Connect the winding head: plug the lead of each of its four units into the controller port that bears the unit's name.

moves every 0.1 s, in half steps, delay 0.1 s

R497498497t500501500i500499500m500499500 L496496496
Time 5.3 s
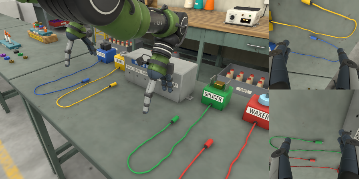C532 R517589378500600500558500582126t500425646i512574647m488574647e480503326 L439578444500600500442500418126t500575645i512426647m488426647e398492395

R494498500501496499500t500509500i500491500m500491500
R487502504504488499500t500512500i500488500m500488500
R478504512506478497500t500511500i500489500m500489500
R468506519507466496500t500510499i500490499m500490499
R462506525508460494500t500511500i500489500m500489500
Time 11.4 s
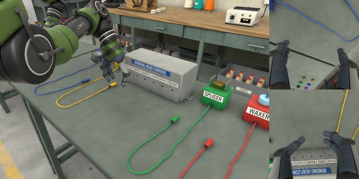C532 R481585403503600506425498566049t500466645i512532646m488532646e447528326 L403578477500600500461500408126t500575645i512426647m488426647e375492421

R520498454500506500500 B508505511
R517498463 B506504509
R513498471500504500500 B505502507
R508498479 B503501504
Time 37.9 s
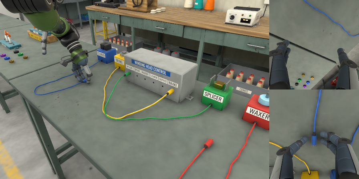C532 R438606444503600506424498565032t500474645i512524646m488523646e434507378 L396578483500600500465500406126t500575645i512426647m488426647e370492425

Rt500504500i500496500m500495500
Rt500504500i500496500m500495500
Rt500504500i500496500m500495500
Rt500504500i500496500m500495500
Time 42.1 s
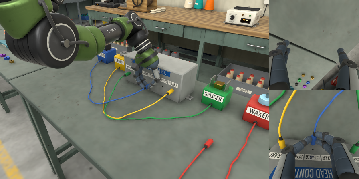C532 R510596410500600505415498552007t500486644i512511646m488509646e455526340 L396578483500600500465500406126t500575645i512426647m488426647e370492425

hold
hold
hold
hold
hold
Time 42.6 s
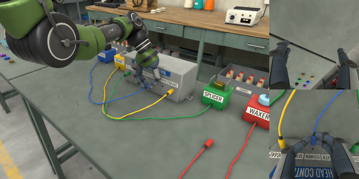C532 R510596410501600505415498552007t500486644i512511646m488509646e455526340 L396578483500600500465500406126t500575645i512426647m488426647e370492425

R497498499
hold
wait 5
R502498503502500499500
R507498508
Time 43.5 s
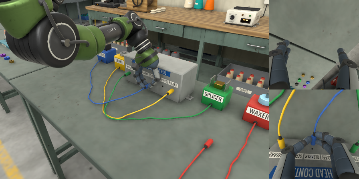C532 R510596410501600505415498552007t500486644i512511646m488509646e455526340 L396578483500600500465500406126t500575645i512426647m488426647e370492425

R512498512
R512498512
R513498513
R516498516
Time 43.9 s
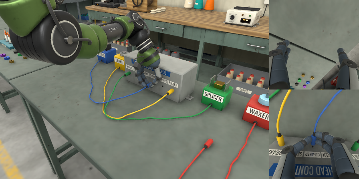C532 R512596412501600506415498552007t500486644i512511646m488509646e456526342 L396578483500600500465500406126t500575645i512426647m488426647e370492425

R520498521
R524498525
R522496524
R514498515
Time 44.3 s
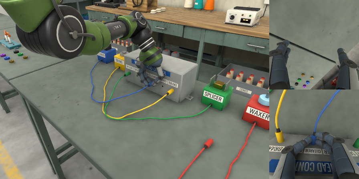C532 R514596414500600505415498552007t500487643i512511646m488510646e458524345 L396578482500600500465500406126t500575645i512426647m488426647e370492425

R507498508
R500498500
R495498496
R494498494
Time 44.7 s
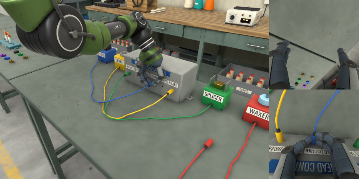C532 R514596414501600505415498552007t500487643i512511646m488509647e458524346 L396578482500600500465500406126t500575645i512426647m488426647e370491425

R494498494
R494498494
hold
hold
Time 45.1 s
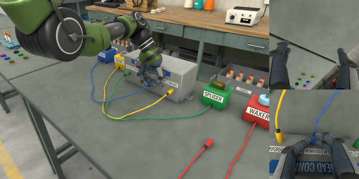C532 R514596414501600506415498552007t500487644i512511646m488509647e457525344 L396578483500600500465500406126t500575645i512426647m488426647e370492425

hold
Rt500514494i500489495m500488494
Rt500501499i500502499m500502498
Rt500492502i500510501m500511500
Rt500490502i500511501m500513500
Rt500490502i500510501m500512501
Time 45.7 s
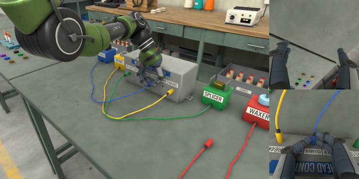C532 R513596414501600506415498552011t500484644i512513646m488512646e457525344 L396578483500600500465500406126t500575645i512426647m488426647e370492425

Rt500495501i500505501m500506501
Rt500499500i500501500m500501500
hold
hold
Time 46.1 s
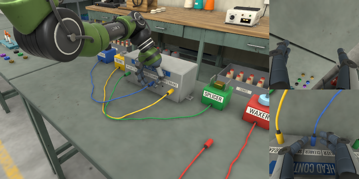C532 R513596413501600506415498552030t500476646i512522647m488523647e457525344 L396578483500600500465500406126t500575645i512426647m488426647e370492425

Rt500501500
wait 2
R500478493t500492500i500509500m500508500
R504460484t500489500i500511500m500511500
R515450456
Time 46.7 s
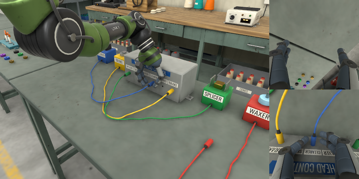C532 R513595413501600506415498552031t500476646i512523647m488523646e457525344 L396578483500600500465500406126t500575645i512426647m488426647e370492425

R529454424
R543468397500502500500
R550480386500504500500
R556492380500508500500
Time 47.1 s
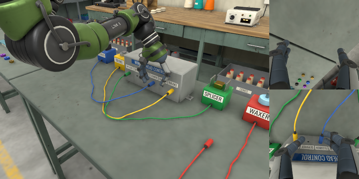C532 R517588403501600506415498552050t500466646i512533647m488533646e455527336 L396578483500600500465500406126t500575645i512426647m488426647e370492425

R559498381500510500500
R560504382499512498500
R561506384499512498500
R561508384499512498500
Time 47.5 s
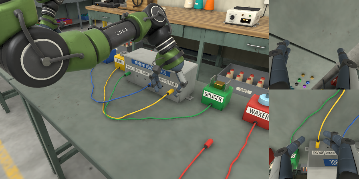C532 R527587384501600506418497557050t500466646i512533647m488533646e452529327 L396578483500600500465500406126t500575645i512426647m488426647e370492425

R561510384501512497500
R560514382499510498500
R561518384499508498500
R560522390499506498500
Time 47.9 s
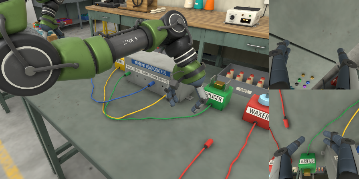C532 R538589365502600506422497562050t500466646i512533647m488533646e451529323 L396578483500600500465500406126t500575645i512426647m488426647e370492425

R555526397
R544526418
R531522439
R516514465
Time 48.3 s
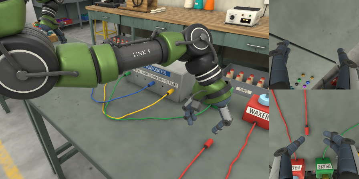C532 R547593347502600506423498564050t500466646i512533647m488533646e453529321 L396578483500600500465500406126t500575645i512426647m488426647e370492425

R506506483
hold
hold
hold
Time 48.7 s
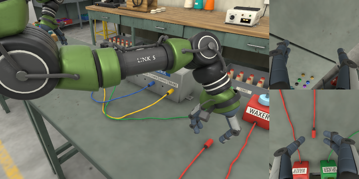C532 R550595343503600506423498564050t500466646i512533647m488533646e454529321 L396578483500600500465500406126t500575645i512426647m488426647e370492425

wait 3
R500514500t500505500i500495500m500495500
R501530502
R501546502t500505500i500495500m500495500
R500550500t500505500i500495500m500495500
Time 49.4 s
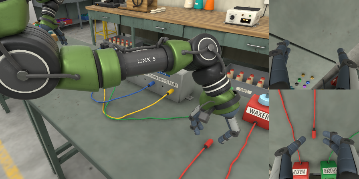C532 R550597343503600506423498564044t500469646i512530647m488530647e454529321 L396578483500600500465500406126t500575645i512426647m488426647e370492425

R500544500t500505500i500495500m500495500
R499534498t500506500i500495500m500495500
R499520498t500506500i500495500m500495500
Rt500506500i500495500m500495500
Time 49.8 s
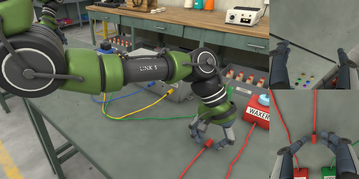C532 R550605343503600506423498564033t500475646i512525647m488525646e456529322 L396578483500600500465500406126t500575645i512426647m488426647e370492425

Rt500506500i500495500m500495500
Rt500505500i500495500m500495500
Rt500505500i500495500m500495500
Rt500505500i500495500m500495500
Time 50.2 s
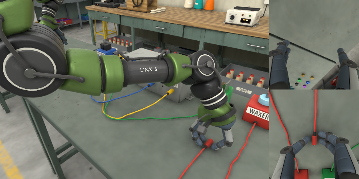C532 R550606343503600506423499564021t500481646i512519647m488519646e457529322 L396578483500600500465500406126t500575645i512426647m488426647e370492425

Rt500505500i500495500m500495500
Rt500505500i500495500m500495500
Rt500505500i500495500m500495500
Rt500502499i500498499m500499499
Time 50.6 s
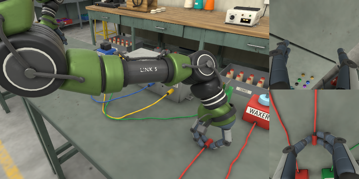C532 R550606343503600506423499564011t500486646i512515647m488514647e457529322 L396578483500600500465500406126t500575645i512426647m488426647e370492425

Rt500510495i500492497m500493497
Rt500519489i500485493m500486493
Rt500525486i500480491m500481491
Rt500523488
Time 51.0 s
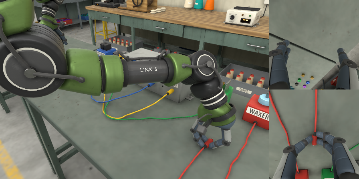C532 R550606343503600506423498564008t500489645i512514646m488513646e457529322 L396578483500600500465500406126t500575645i512426647m488426647e370492425

hold
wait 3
R495480503
R487458510
R474434530t500519490i500483493m500483493
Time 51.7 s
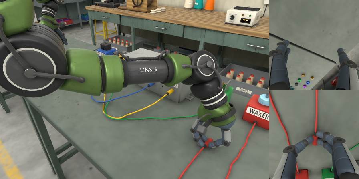C532 R550606343502600506423498564006t500490644i512513646m488513646e456529322 L396578483500600500465500406126t500575645i512426647m488426647e370492425

R457422549t500515493i500487495m500487495
R442424570
R429434584500498500500t500517492i500485494m500485494
R423448593501496502500t500519490i500483492m500483492
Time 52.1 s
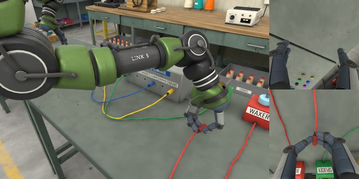C532 R544595350503600506423499564007t500490644i512514647m488513646e452530321 L396578483500600500465500406126t500575645i512426647m488426647e370492425

R420462600499494503500t500521488i500481491m500481491
R419472602499494503500
R419480602499492503500
R417486603501492502500
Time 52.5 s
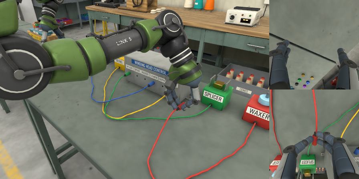C532 R532587367503600505422499562006t500490644i512513646m488513646e448530321 L396578483500600500465500406126t500575645i512426647m488426647e370492425

R418490605501492502500
R417494606501494502500
R418498605501494502500
R417504603
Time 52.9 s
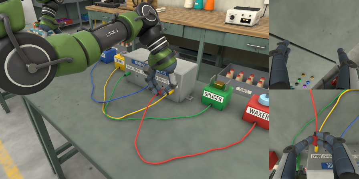C532 R518585385502600505419499559006t500490643i512513646m488513646e449530324 L396578483500600500465500406126t500575645i512426647m488426647e370492425

R417508603501496502500
R418520601
R427530595
R452542580
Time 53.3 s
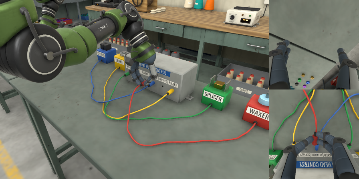C532 R505587402502600505418499557006t500490643i512513646m488513646e450529332 L396578483500600500465500406126t500575645i512426647m488426647e370492425

R484546563
R510538548
R522522536
R518508522
